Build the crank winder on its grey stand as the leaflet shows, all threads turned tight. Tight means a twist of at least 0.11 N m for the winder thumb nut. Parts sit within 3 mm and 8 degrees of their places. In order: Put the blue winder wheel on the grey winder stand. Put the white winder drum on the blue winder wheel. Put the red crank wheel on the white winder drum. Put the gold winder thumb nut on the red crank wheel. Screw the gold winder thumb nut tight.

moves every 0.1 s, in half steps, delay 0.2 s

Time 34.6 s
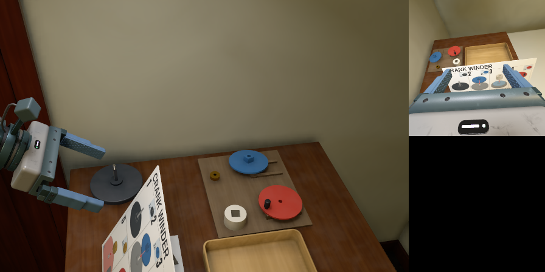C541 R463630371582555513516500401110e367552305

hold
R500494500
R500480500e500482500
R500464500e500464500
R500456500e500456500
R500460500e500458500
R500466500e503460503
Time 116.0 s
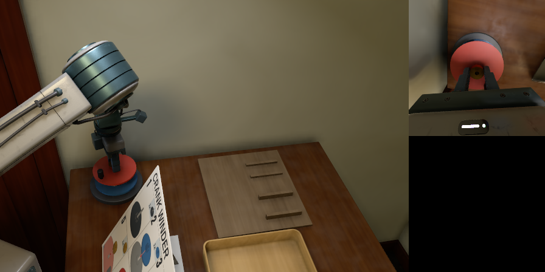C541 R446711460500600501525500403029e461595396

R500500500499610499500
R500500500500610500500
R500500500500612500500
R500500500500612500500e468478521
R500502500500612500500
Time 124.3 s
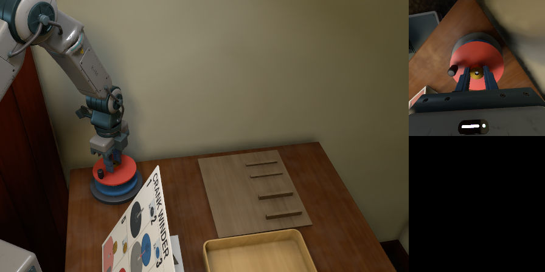C541 R445712460500600500529500596038e428579417

R500502500501388501500
R500502500499388501500
R500500500499390501500e542512475
R499500501500390500500
R500500500500390500500
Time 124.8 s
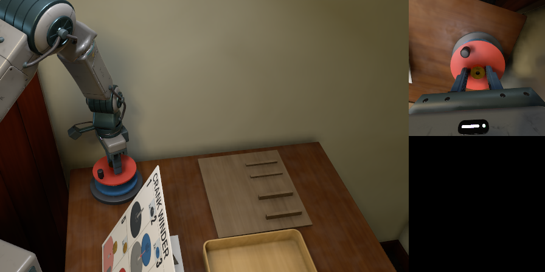C541 R446712460501600500432501574038e438581411

R500500500500388500500
R500500500499388501500e545518472
R500500500499390501500
R500500500500390500500
R499500501501390501500
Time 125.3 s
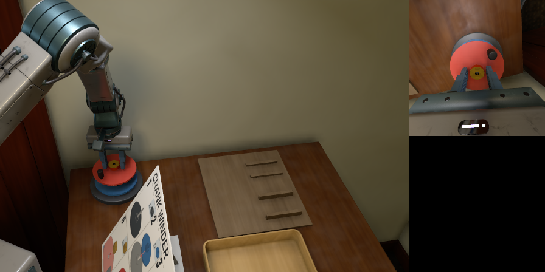C541 R446712460501600500402501480038e448585405

R497500500500390500500
R500500500500388500500e535526476
R500500500500388500500
R501500499500390500500
R500500500500390500500e529528479
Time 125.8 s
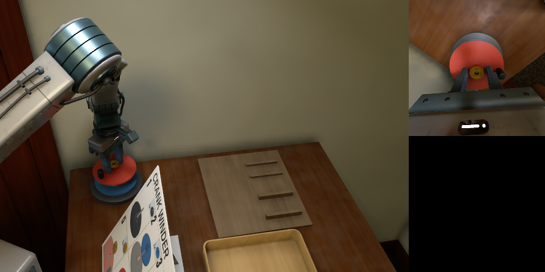C541 R446712460501600500467501406038e457591399

R499500501500388500500
R500500500500388500500
R500500500500388500500
R500500500500404500462e520526487
R500500500500480500500
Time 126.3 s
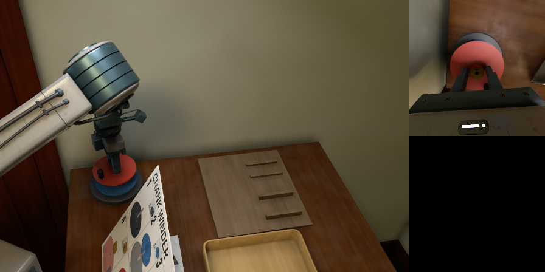C541 R446712460501600501564500423038e464598394

R500500500500562500500
R500500500500602500500
R500500500500610500500e481478515
R500502500500610500500
R500502500500610500500
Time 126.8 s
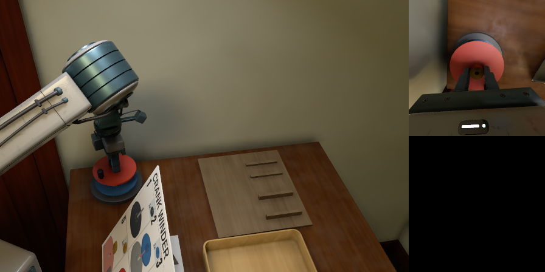C541 R446712460501600500526500403029e461595396

R500502500500610500500
R500502500500612500500e471476518
R500502500500610500500
R500502500500610500500
R500502500499610499500e468478521
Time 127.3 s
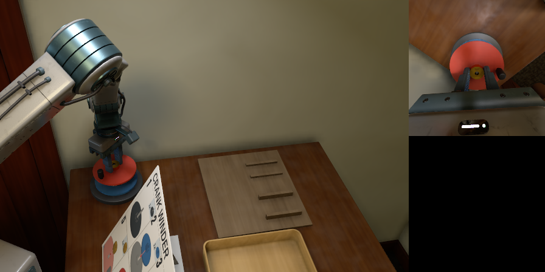C541 R446712460500600500431501427029e454589401

R500502500499608499500
R501502499500590500500
R501502499500572500500
R501502499499564499500
R501502499500564500500
